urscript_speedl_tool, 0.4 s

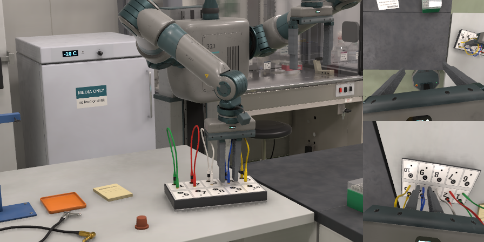R 116 523 1578, -2 99 12, -98 1 -21, 26. L 379 247 1796, 0 100 0, -83 0 -56, 128. Camera 575, -1 22 97, 100 2 0

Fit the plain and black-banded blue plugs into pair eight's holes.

speedl(in_tool([0.001, -0.001, 0.001, 0.00, 0.00, 0.00]), a=5) # right
rq_move(255) # right
speedl(in_tool([0.000, 0.000, 0.000, 0.00, 0.00, 0.00]), a=5) # left
rq_move(0) # left
